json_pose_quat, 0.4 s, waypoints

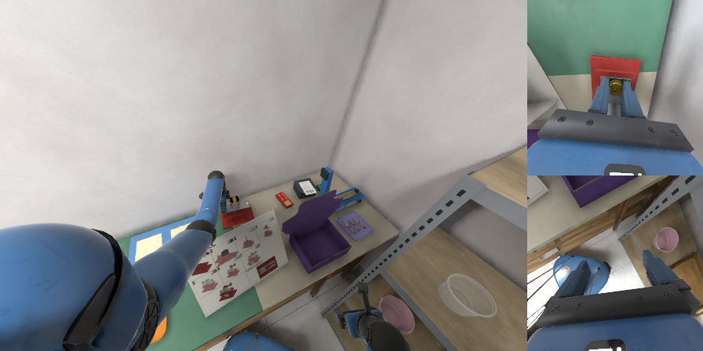R 319 -216 1038, 41 0 -91, 38 -91 17, 94. L 617 425 971, 0 0 -100, 87 49 0, 23. Base. Camera 111 25 1764, 70 23 -67, 31 -95 0
{"right": {"position": [0.319, -0.216, 1.038], "rotation": [0.047, 0.955, 0.209, 0.203], "gripper": 0.094}, "left": {"position": [0.617, 0.425, 0.971], "rotation": [0.000, 0.503, 0.864, -0.001], "gripper": 0.023}, "base": [0.000, 0.000, 0.000]}

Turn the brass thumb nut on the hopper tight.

{"right": {"position": [0.318, -0.216, 1.039]}, "left": {"position": [0.616, 0.427, 0.972], "rotation": [0.000, 0.794, 0.608, -0.001], "gripper": 0.033}, "base": [0.000, 0.001, 0.000]}
